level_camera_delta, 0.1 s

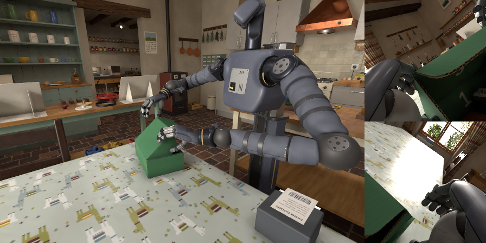R -155 260 900, -20 90 -38, -64 -41 -65, 58, tips 15 11 124, 21 83 125, 4 83 125, -12 84 122, -28 86 109. L -64 306 670, -72 67 19, 67 74 -8, 50, tips 15 -14 124, 21 -80 126, 4 -80 125, -13 -80 122, -28 -82 109. Base. Camera 433, 0 30 95, 100 1 0

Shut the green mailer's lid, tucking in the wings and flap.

R510490494513506490504t500497500i500502500m500503500r500501500l500502500 L500500500500500500497t502498500i500503500m500500500r500500500l500499500 B500500500
